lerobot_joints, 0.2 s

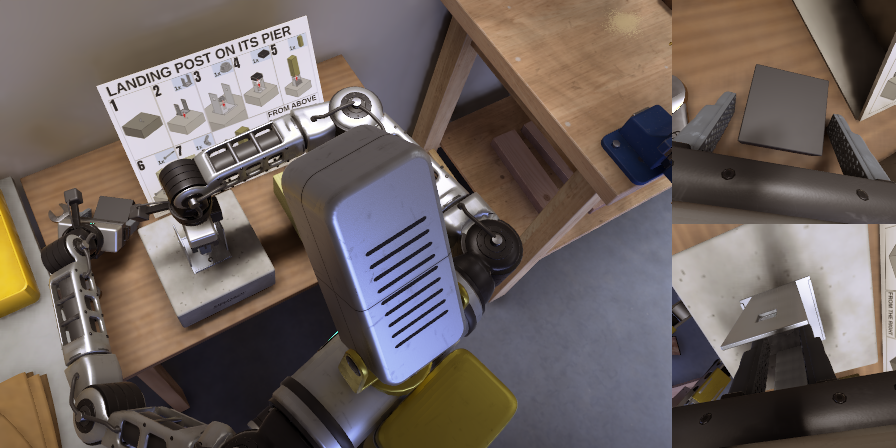R joints 91 8 -94 83 -88 87 5, 442 30 890, 0 0 -100, 94 -35 0, 29. L joints 53 22 -50 56 -106 50 -37, 648 116 782, 45 -54 -71, -76 -65 0, 89. Torso joints 356. Base. Camera -3 219 1914, 26 -35 -90, -69 -72 7
{"right_j1.pos": 91.4, "right_j2.pos": 7.7, "right_j3.pos": -93.9, "right_j4.pos": 82.6, "right_j5.pos": -88.1, "right_j6.pos": 86.6, "right_j7.pos": 5.2, "right_grip.pos": 27, "left_j1.pos": 52.8, "left_j2.pos": 22.4, "left_j3.pos": -49.5, "left_j4.pos": 56.5, "left_j5.pos": -105.6, "left_j6.pos": 50.2, "left_j7.pos": -37.2, "left_grip.pos": 81, "t1.pos": 356.2, "forward.pos": 0.0, "left.pos": 0.0, "turn_left.pos": 0.0}

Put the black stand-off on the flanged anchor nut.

{"right_j1.pos": 95.7, "right_j2.pos": 8.3, "right_j3.pos": -90.6, "right_j4.pos": 82.8, "right_j5.pos": -84.3, "right_j6.pos": 91.1, "right_j7.pos": 2.2, "right_grip.pos": 30, "left_j1.pos": 52.9, "left_j2.pos": 22.5, "left_j3.pos": -49.5, "left_j4.pos": 56.7, "left_j5.pos": -105.7, "left_j6.pos": 50.3, "left_j7.pos": -36.9, "left_grip.pos": 45, "t1.pos": 356.2, "forward.pos": 0.0, "left.pos": 0.0, "turn_left.pos": 0.0}
